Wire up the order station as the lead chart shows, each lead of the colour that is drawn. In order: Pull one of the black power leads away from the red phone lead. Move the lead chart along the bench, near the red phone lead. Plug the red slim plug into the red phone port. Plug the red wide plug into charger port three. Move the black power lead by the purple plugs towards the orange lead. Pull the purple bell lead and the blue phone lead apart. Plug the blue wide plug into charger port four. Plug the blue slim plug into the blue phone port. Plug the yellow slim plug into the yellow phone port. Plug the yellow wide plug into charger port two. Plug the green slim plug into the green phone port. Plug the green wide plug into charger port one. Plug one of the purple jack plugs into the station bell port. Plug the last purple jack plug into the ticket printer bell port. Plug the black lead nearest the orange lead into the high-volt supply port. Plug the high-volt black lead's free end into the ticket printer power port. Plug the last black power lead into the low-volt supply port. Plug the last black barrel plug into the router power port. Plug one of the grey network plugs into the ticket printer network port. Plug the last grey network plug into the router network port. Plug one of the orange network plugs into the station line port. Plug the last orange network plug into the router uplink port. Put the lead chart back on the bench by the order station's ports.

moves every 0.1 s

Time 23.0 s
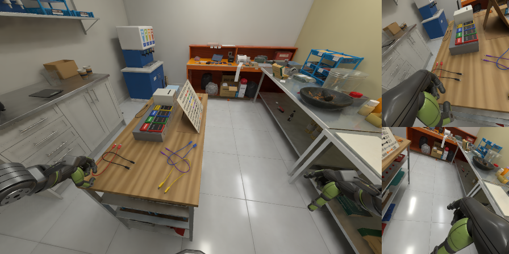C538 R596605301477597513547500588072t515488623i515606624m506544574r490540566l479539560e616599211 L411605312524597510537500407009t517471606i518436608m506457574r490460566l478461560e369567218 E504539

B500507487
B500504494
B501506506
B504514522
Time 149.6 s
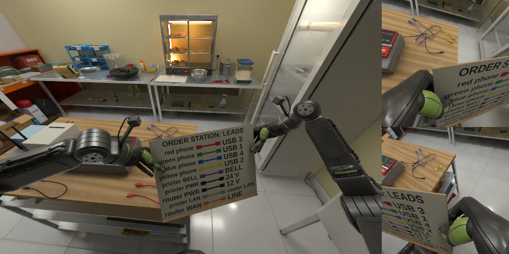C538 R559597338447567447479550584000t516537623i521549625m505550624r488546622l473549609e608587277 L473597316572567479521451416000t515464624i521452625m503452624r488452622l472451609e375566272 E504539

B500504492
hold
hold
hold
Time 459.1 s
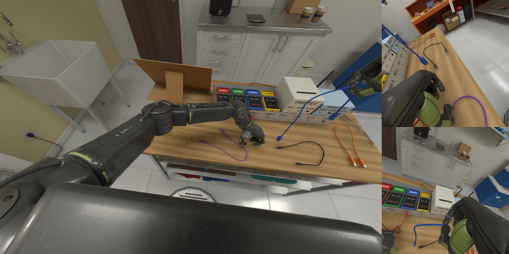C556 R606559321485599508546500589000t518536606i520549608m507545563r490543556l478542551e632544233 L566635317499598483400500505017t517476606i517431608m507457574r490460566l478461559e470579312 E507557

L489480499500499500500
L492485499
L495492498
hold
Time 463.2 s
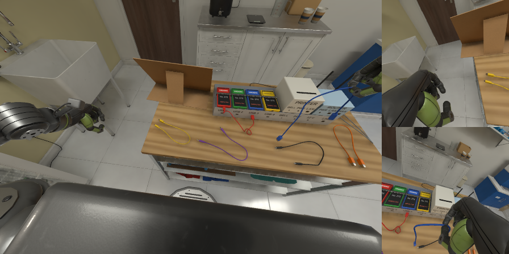C556 R607559321485599508546500589000t518536606i520549608m507545563r490543556l478542551e633544233 L414600321525597508532500405009t517470606i518436608m507457574r490460567l478461559e367536231 E507557

hold
hold
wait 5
R499499500 L501499500
B500499500
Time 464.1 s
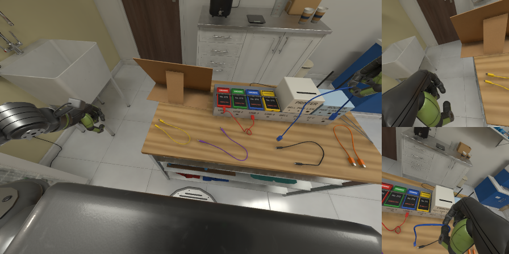C556 R607559321485599508546500589000t518536606i520549608m507545563r490543556l478542551e633544234 L414600321525597508532500405009t517470606i518436608m507457574r490460567l478461559e367537231 E507557

R499499500
R499499499 B499498501
R498499499 B499497501
R497499499 B500497501
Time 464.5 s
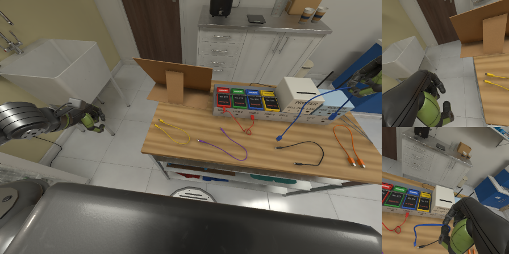C556 R606559321485599508546500589000t518536606i520549608m507545563r490543556l478542551e633544234 L414600321525597508532500405009t517470606i518436608m507457574r490460567l478461559e367537231 E507557

R498500500 L500499500 B500497501
R497500501 B499496501
R496500501 B499495501
R496499499 B499495501
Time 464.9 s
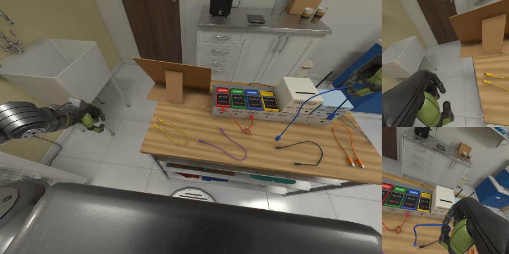C556 R605559321485599508546500589000t518536606i520549608m507545563r490543556l478542551e633544234 L414600321525597508532500405009t517470606i518436608m507457574r490460567l478461559e367537231 E507557

R496499499 B499495501
R495499500500501500500 B499494501
R495499501 B499494502
R495499501 B499493502
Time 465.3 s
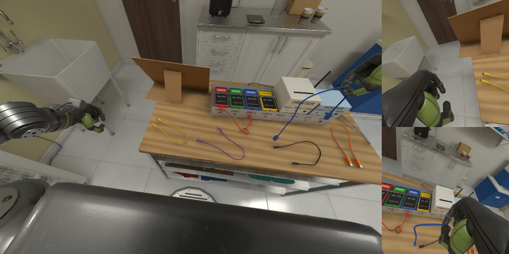C556 R603559321485599508547500588000t518536606i520549608m507545563r490543556l478542551e633544236 L414600321525597508532500405009t517470606i518436608m507457574r490460567l478461559e367537232 E507557

R494499500 B499493502
R494499500 B499493502
R494500500 B498492502
R493499501500501500500 B498491502
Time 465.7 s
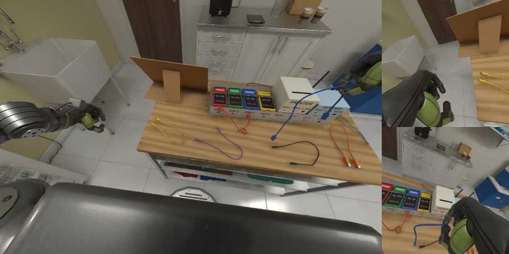C556 R600559322485599508547500588000t518536606i520549608m507545563r490543556l478542551e633544237 L414600321525597508532500405009t517470606i518436608m507457574r490460567l478461559e367537231 E507557

R493499500 B498491502
R493499500 B499491502
R492500501 B498490502
R492500502 L500500500 B498490503
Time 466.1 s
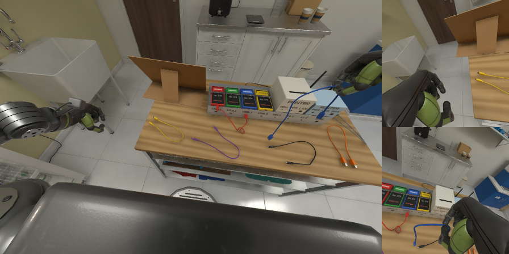C556 R597559322485599508548500588000t518536606i520549608m507545563r490543556l478542551e633544240 L414600321525597508532500405009t517470606i518436608m507457574r490460567l478461559e367537231 E507557

R492499501500501500500e499496505 B498490503
R491499500 B498489503
R491499500 B498488503
R491500501 B498488503
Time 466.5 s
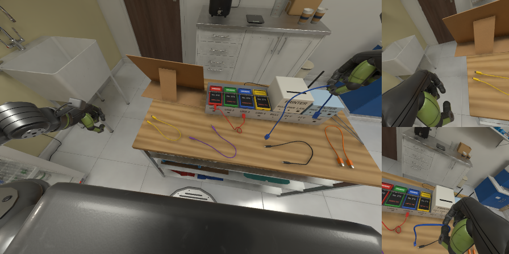C556 R593559323485599508548500588000t518536606i520549608m507545563r490543556l478542551e632542242 L414600321525597508532500405009t517470606i518436608m507457574r490460567l478461559e367537232 E507557

R491499501500501500500 B498488503
R490499501 B498488503
R490499501 B498488503
R489499502500501501500 B498487503
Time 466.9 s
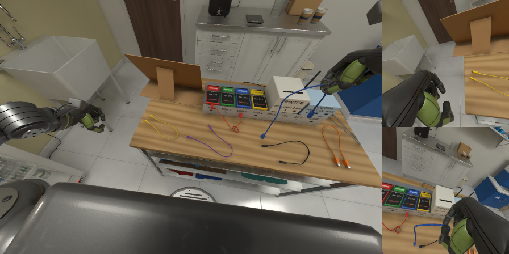C556 R589559323485599509549500587000t518536606i520549608m507545563r490543556l478542551e632542246 L414600321525597508532500405009t517470606i518436608m507457574r490460567l478461559e367537231 E507557

R489499501 B497487503
R490500501 B497486503
R489499501 B498486504
R489499501500501500500 B498486504
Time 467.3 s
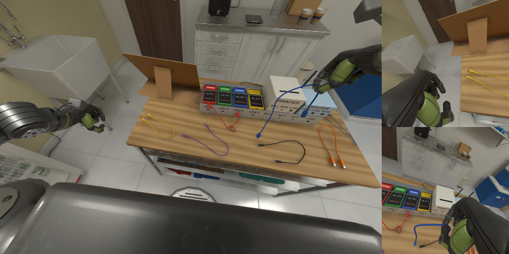C556 R584559324485598509550500587000t518536606i520549608m507545563r490543556l478542551e631541251 L414600321525597508532500405009t517470606i518436608m507457574r490460567l478461559e367537232 E507557

R489499502 B497486504
R488500502500501500500 B497485503
R488499501 B497485504
R489499501500501500500 B497485504
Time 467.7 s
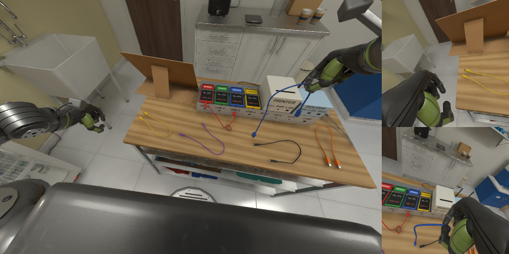C556 R579559325485598509551500586000t518536606i520549608m507545563r490543556l478542551e629540256 L414600321525597508532500405009t517470606i518436608m507457574r490460567l478461559e367537231 E507557

R488499502 B498484504
R487500502500501500500 B498484504
R488500502 B497484504
R487499502 B497484504
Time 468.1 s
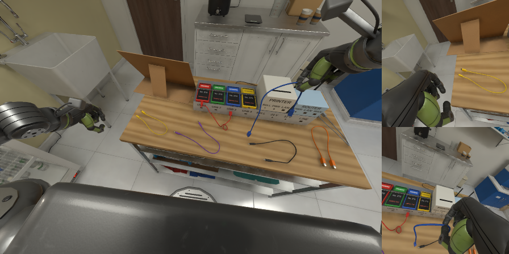C556 R573559326485598509552500585000t518536606i520549608m507545563r490543556l478542551e627539261 L414600321525597508532499405009t517470606i518436608m507457574r490460567l478461559e367537231 E507557

R487499501500501500500e494493512 B497484504
R487499501 B497484504
R487499501500501500500 B497483504
R487499502 B497483504
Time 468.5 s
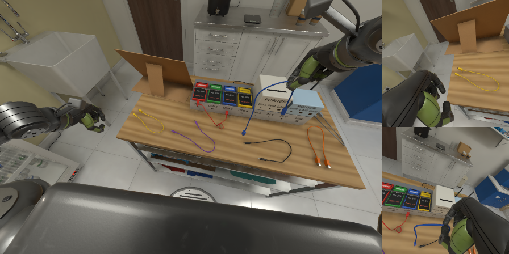C556 R567559327485598509554500584000t518536606i520549608m507545563r490543556l478542551e625536267 L414600321525597508532500405009t517470606i518436608m507457574r490460567l478461559e367537231 E507557

R488500502 B497483504
R487499502500501500500 B497483504
R487499502 B497483505
R487499502500501500500 B497483505
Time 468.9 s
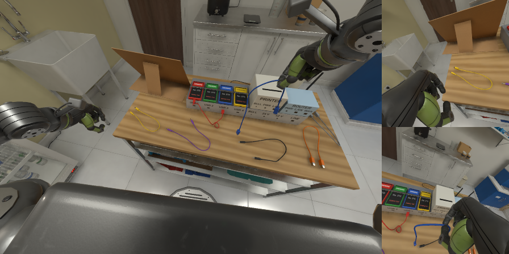C556 R561559328486598510554500584000t518536606i520549608m507545563r490543556l478542551e621535273 L414600321525597508532500405009t517470606i518436608m507457574r490460567l478461559e367537231 E507557

R487499502 B497483504
R487499503500501500500 B497482504
R487499502 B497482504
R487500502500501500500 B497483505
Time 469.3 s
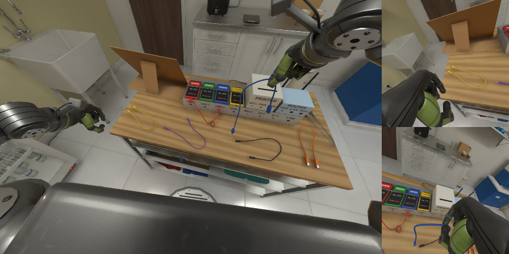C556 R555559330486599510556500583000t518536606i520549608m507545563r490543556l478542551e617533279 L414600321525597508532499405009t517470606i518436608m507457574r490460567l478461559e367537231 E507557

R487500502 B497483505
R486499502500501500500 B497482504
R487499502 B497482504
R488499502500501501500 B497483504
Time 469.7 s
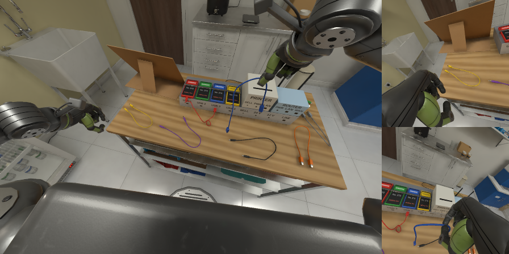C556 R549559331486599510557500582000t518536606i520549608m507545563r490543556l478542551e612532284 L414600321525597508532499405009t517470606i518436608m507457574r490460567l478461559e367537231 E507557

R487499502 B497483505
R487499502500501500500 B497483504
R487499502 B496483504
R488499502500501500500 B497483504
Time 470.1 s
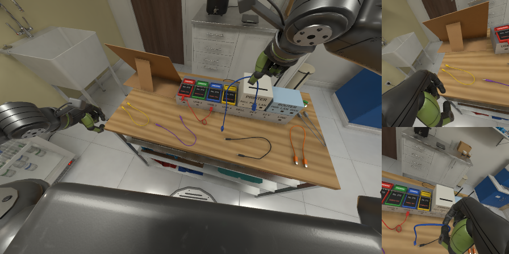C556 R543559333486599510558500581000t518536606i520549608m507545563r490543556l478542551e607531289 L414600321525597508532499405009t517470606i518436608m507457574r490460567l478461559e367537231 E507557

R487499502e488494509 B497483505
R488499503501501500500 B497483505
R488499502 B497483504
R488499502500501501500 B497483504
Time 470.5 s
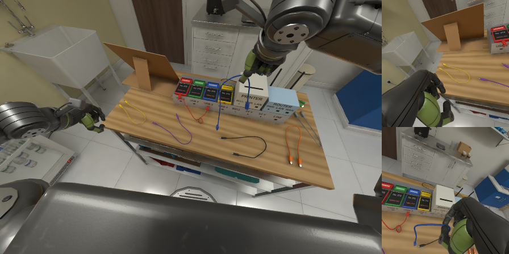C556 R537559334486599510559500581000t518536606i520549608m507545563r490543556l478542551e602529293 L414600321525597508532499405009t517470606i518436608m507457574r490460567l478461559e367537231 E507557

R489499503 B497483504
R488499502500501500500 B497483504
R488499502 B497484504
R489499502500501500500 B497484504
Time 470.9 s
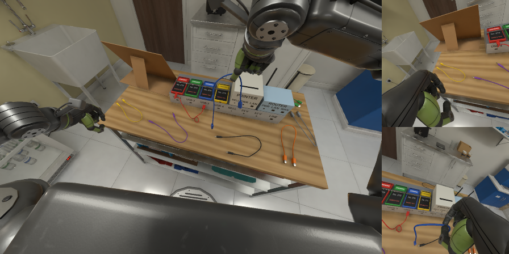C556 R532559336486599510560500580000t518536606i520549608m507545563r490543556l478542551e596528297 L414600321525597508532499405009t517470606i518436608m507457574r490460567l478461559e367537231 E507557

R488499502 B497484504
R489499502 B497484504
R490499502501501500500 B497485504
R489499502 B498485504
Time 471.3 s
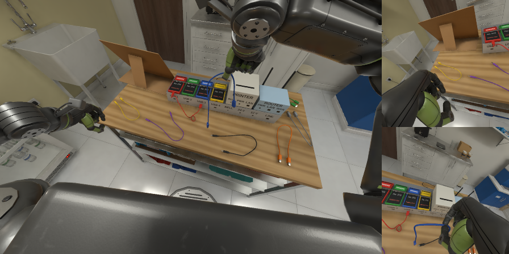C556 R527559337487599511561500579000t518536606i520549608m507545563r490543556l478542551e591527300 L414600321525597508532499405009t517470606i518436608m507457574r490460567l478461559e367537231 E507557

R489499502500501500500 B498485504
R489499503 B497485504
R490499502 B497486504
R491499501500501501500 B498486503
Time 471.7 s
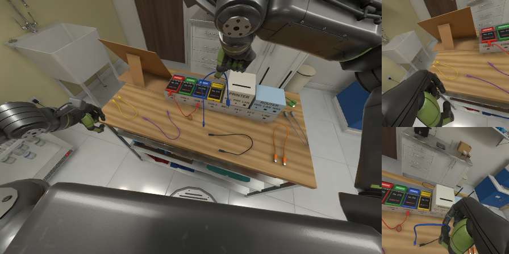C556 R521559339487599511562500579000t518536606i520549608m507545563r490543556l478542551e586527302 L414600321525597508532499405009t517470606i518436608m507457574r490460567l478461559e367537231 E507557

R490499502 B498486503
R491499503500501500500 B497486503
R491499502 B497486504
R491499501 B498487504
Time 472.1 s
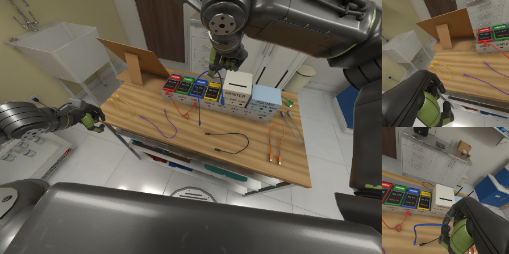C556 R517559340487599510563500578000t518536606i520549608m507545563r490543556l478542551e581526304 L414600321525597508532499405009t517470606i518436608m507457574r490460567l478461559e367537231 E507557

R491499502 B498488503
R491499503500501500500 B498488503
R492499502e490495502 B498488503
R493499501 B498488503
